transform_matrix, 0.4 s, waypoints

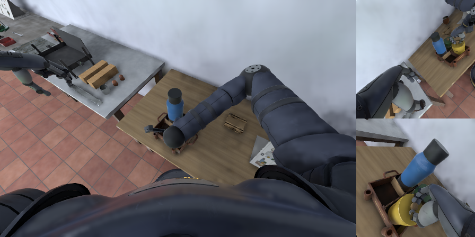R 357 -26 148, -2 -1 -100, 95 -31 -2, 21, tips 16 32 122, 23 68 124, 7 68 123, -10 40 63, -21 39 57. L 455 389 401, 0 -1 -100, -64 77 -1, 56, tips 15 -11 125, 24 -82 125, 6 -82 125, -10 -40 66, -21 -40 59. Base. Head -5 60. Camera 117 -5 705, 50 -4 -87, -9 -100 0
right matrix: 0.312 0.950 -0.023 0.357 0.950 -0.313 -0.015 -0.026 -0.021 -0.017 -1.000 0.148; gripper: 0.021; thumb: 0.016 0.032 0.122; index: 0.023 0.068 0.124; middle: 0.007 0.068 0.123; ring: -0.010 0.040 0.063; little: -0.021 0.039 0.057
left matrix: -0.768 -0.641 -0.002 0.455 -0.641 0.768 -0.008 0.389 0.006 -0.005 -1.000 0.401; gripper: 0.056; thumb: 0.015 -0.011 0.125; index: 0.024 -0.082 0.125; middle: 0.006 -0.082 0.125; ring: -0.010 -0.040 0.066; little: -0.021 -0.040 0.059
base: 0.000 0.000 0.000
head: -0.085 1.047

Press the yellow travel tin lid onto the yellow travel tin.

right matrix: 0.313 0.950 -0.023 0.357 0.950 -0.313 -0.015 -0.026 -0.022 -0.017 -1.000 0.147; gripper: 0.039; thumb: 0.015 0.019 0.125; index: 0.023 0.072 0.125; middle: 0.007 0.072 0.125; ring: -0.010 0.040 0.065; little: -0.021 0.039 0.059
left matrix: -0.768 -0.641 -0.001 0.455 -0.641 0.768 -0.008 0.389 0.006 -0.005 -1.000 0.400; thumb: 0.016 -0.011 0.125
